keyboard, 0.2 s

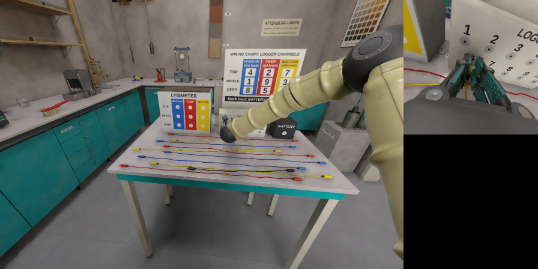R 153 406 826, 13 37 92, 99 -1 -13, 12. Base. Camera 1319, 0 47 88, 100 0 0

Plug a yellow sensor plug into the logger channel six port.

> d1 f1 w9 x11
